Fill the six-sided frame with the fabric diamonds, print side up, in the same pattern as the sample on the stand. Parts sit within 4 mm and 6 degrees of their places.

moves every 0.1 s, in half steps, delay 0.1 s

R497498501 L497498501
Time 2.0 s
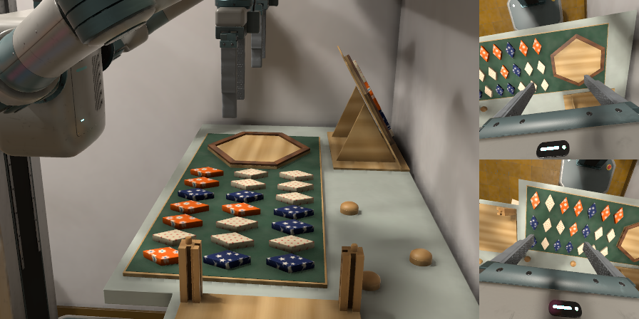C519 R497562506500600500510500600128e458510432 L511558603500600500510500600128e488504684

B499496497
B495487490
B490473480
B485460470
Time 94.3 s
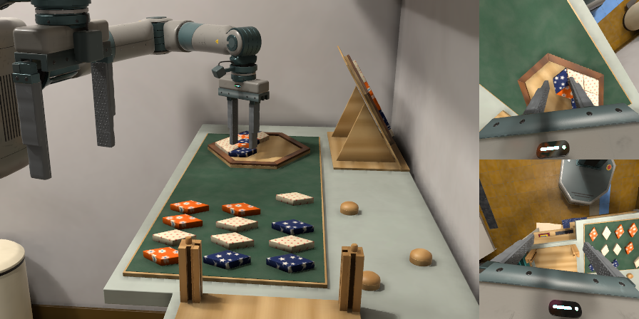C519 R446562432500600500537500593128e388510371 L502614612500600500422500562052e440549671

L494494396500522500500e572470456
L494494379500524500500e584462445
L494498371500524500500
L493496369500524500500
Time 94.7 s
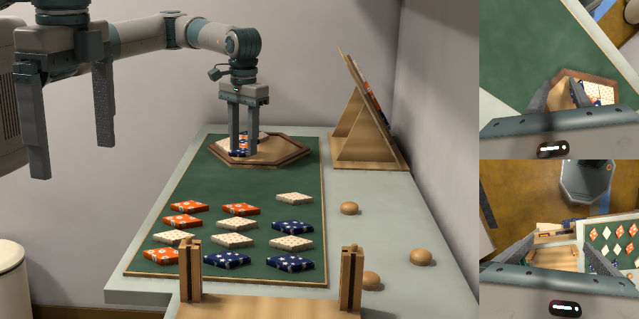C519 R446562432500600500537500593128e388510371 L502613595500600500430500572052e451545665

L491498367500524500500
L493498366498524499500
L493498366497524501500
L494498367497524501500e586472394
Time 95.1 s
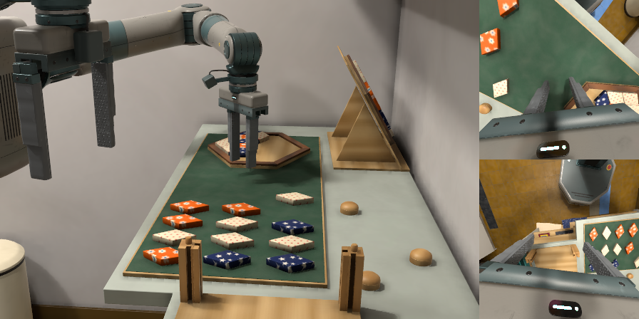C519 R446562432500600500537500593128e388510371 L501613572500600501441499581052e467540652

L493498369497524501500
L493500369498524499500
L491502367498524499500
L493504369498524499500
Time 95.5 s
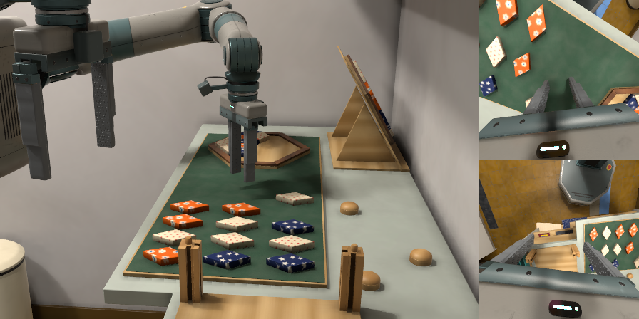C519 R446562432500600500537500593128e388510371 L501613550500600500453500588052e481535635

L493506380500524500500e555494383
L494504396498524499500e542490400
L496504423498520499500
L496502447498516499500
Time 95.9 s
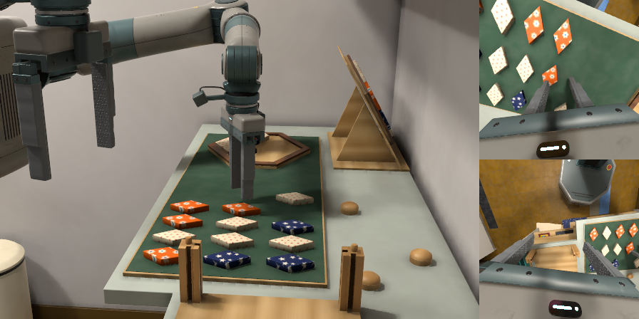C519 R446563432500600500537500593128e388510371 L501615530500600501466499594052e492534615

hold
L498500489
hold
hold
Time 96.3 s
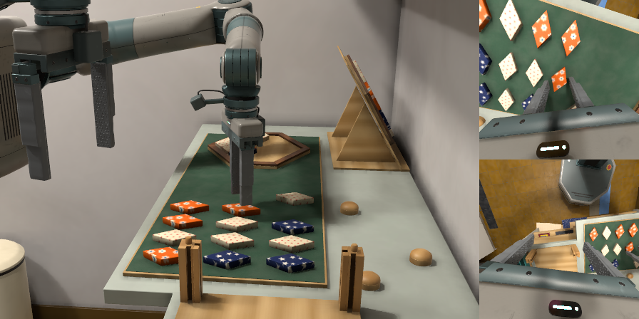C519 R446562432500600501537500593128e388510371 L500615525500600500471500596052e494533609

hold
hold
hold
L501498503
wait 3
L498510503
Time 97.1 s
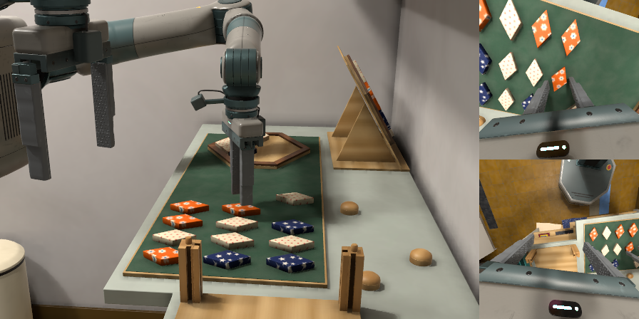C519 R446562432500600501537500593128e388510371 L501615525500600500471500596052e494534609

L498520503500502500500
L498526503
L499524502
L499518502
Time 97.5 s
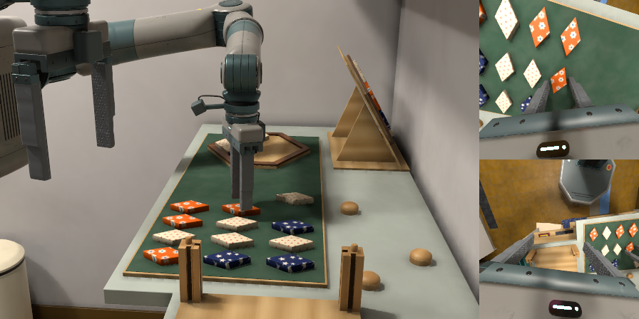C519 R446562432500600501537500593128e388510371 L501618526500600500472500596052e494535609

hold
hold
L498500499
L497500501500500500460
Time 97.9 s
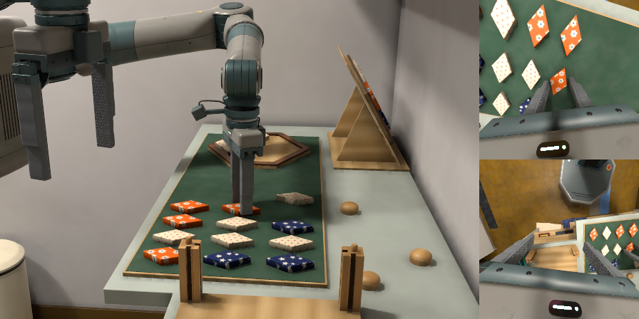C519 R446562432500600501537500593128e388510371 L501620526500600500472500596052e494537609

L497500501500500500460
L499498502500500500460
hold
L500494500
L497484501
L498470503
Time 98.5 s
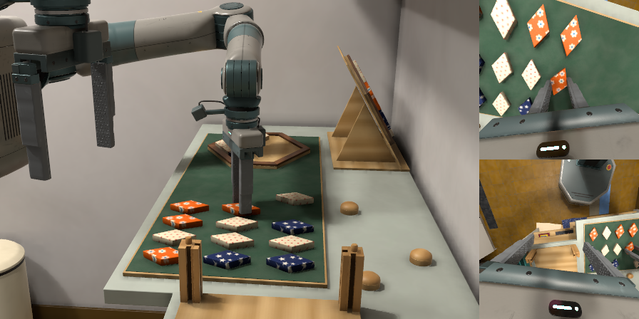C519 R446562432500600501537500593128e388510371 L501620526500600500472500596040e494537609

L500458514500502500500
L505454529500504500500
L510462557500506500500
L516472585500508500500
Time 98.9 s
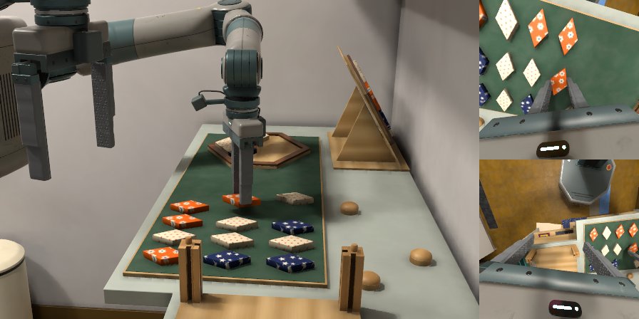C519 R446562432500600501537500593128e388510371 L501615528500600500473500596040e493534611

L521482610500510500500e457502598
L523490625500512500500e448506605
L525494634502512501500
L526498639502512501500
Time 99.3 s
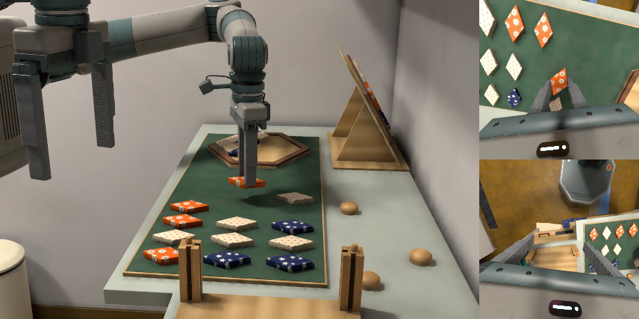C519 R446562432500600501537500593128e388510371 L504611544500600499478501598040e486534627

L527498637502510501500
L527498637500510500500
L527498637501510498500e428522587
L526498639501512498500e426518580
